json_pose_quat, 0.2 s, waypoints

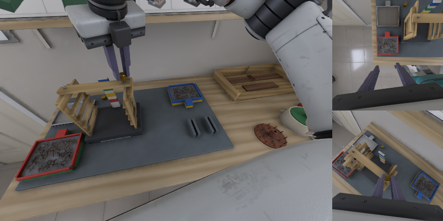R 484 1 261, 32 12 -94, 36 -93 0, 21. L 340 330 297, 0 0 -100, 0 -100 0, 62. Base. Camera 143 -26 449, 61 -22 -76, -33 -94 0
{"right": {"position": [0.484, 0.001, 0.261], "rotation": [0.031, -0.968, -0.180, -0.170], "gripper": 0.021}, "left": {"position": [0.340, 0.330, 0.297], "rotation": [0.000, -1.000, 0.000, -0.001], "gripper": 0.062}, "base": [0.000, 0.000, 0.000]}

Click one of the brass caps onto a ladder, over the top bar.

{"right": {"position": [0.484, 0.001, 0.256], "gripper": 0.000}}
